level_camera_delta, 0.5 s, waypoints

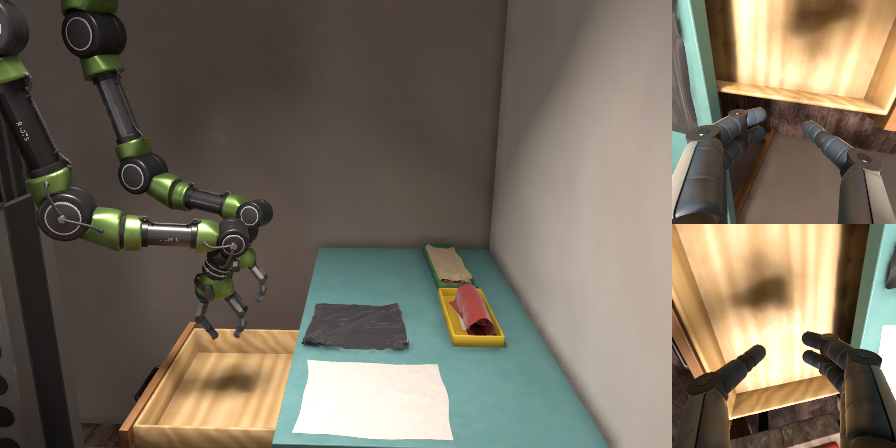R -264 628 1227, 18 98 -1, 98 -18 -5, 40, tips 0 -29 146, 12 28 146, -12 28 147. L -241 631 1436, 18 98 -1, -98 18 5, 40, tips 0 29 146, 12 -28 146, -12 -28 146. Base. Camera 1491, 0 28 96, 100 1 0

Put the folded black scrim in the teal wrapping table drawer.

R505502501500500500501i500500500m500500500 L505502501500500501501t500501500i500500500m500500500 B591525500
